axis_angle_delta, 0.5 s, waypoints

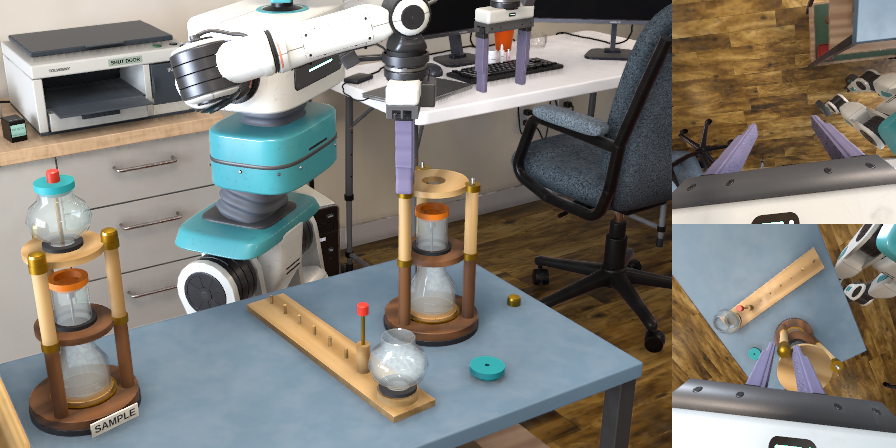R 449 -321 273, 0 0 -100, -29 96 0, 33. L 401 381 258, 0 1 -100, -54 -84 0, 100. Base. Camera 950 -1609 779, -40 83 -39, 90 43 -2

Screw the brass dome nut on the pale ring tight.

right position: 0.0 0.0 0.0; rotation: 0.05 -0.09 -0.99 0.4; gripper: 0.0
left position: 0.0 0.0 0.0
base: 0.0 0.0 0.0
